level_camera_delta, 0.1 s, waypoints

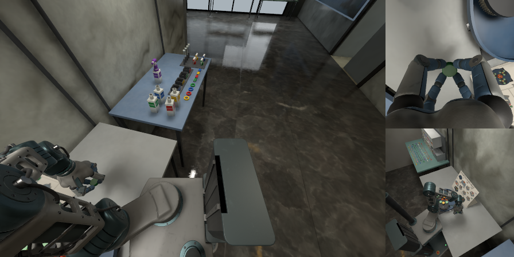R -455 614 174, -1 100 1, -100 -1 -7, 29, tips 0 -24 156, 24 0 157, 0 24 157, -24 0 157. Base. Head -90 52. Camera 744, 0 79 62, 100 0 0

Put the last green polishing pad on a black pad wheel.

R547487407499505499486t500513494i478500489m500479489r522500489 B500500499 E501500
